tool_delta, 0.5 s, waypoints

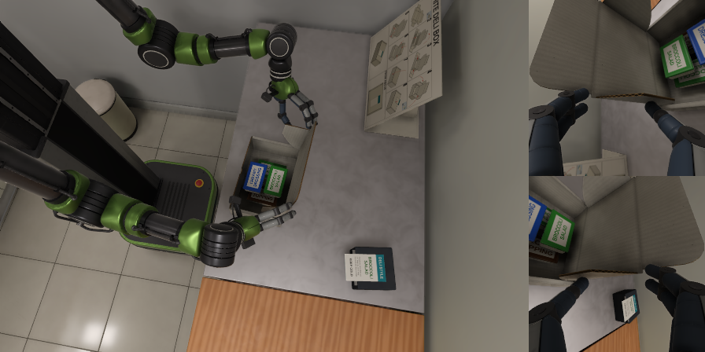R 19 866 206, 75 48 46, 57 -82 -6, 78, tips 0 -48 145, 12 47 146, -12 47 147. L 88 866 466, 42 48 -77, -53 82 23, 79, tips 0 49 145, 12 -46 146, -12 -48 146. Base. Camera 1084, -2 94 34, 100 2 0

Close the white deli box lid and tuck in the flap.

R497505496491506525499t500501500i500500500m500500500 L498495496508506475498t500498501i500500500m500501500 B500500500
